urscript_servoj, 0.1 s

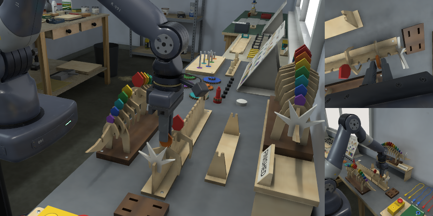R joints -1 37 88 0 55 1, 516 9 128, 0 0 -100, 0 -100 0, 15. Torso joints 505. Base. Camera 721 -600 491, -30 86 -42, 94 35 4
servoj([-0.0209, 0.6485, 1.5310, -0.0027, 0.9597, 0.0192])
rq_move(221)
set_torso([0.505])
set_base([0.000, 0.000, 0.0000])

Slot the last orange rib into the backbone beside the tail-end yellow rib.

servoj([-0.0224, 0.6546, 1.5336, -0.0026, 0.9499, 0.0207])
set_base([0.000, 0.000, -0.0001])
